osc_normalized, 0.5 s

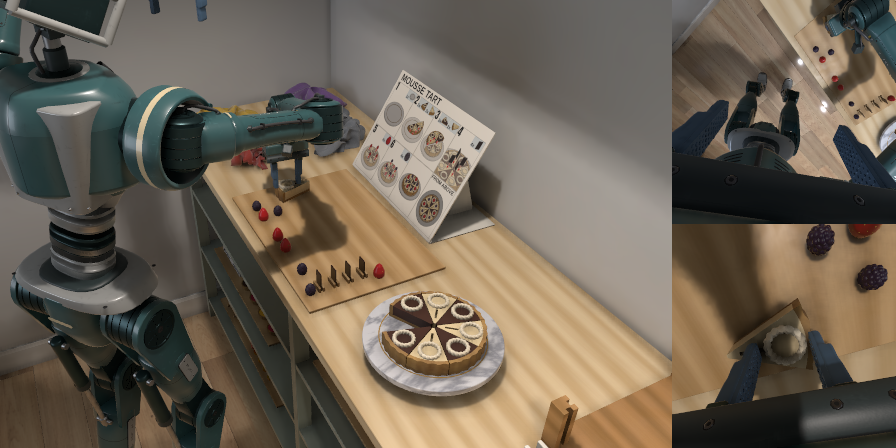R 520 -162 50, -1 0 -100, -73 69 1, 50. L 352 -18 520, 0 0 -100, 0 -100 0, 110. Base. Camera -751 -914 928, 74 36 -57, 43 -90 0

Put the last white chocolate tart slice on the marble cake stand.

[0.000, 0.000, -0.001, 0.000, 0.000, 0.000, 0.21, 0.000, 0.000, 0.000, 0.000, 0.000, 0.000, -1.00, 0.000, 0.000, 0.000]
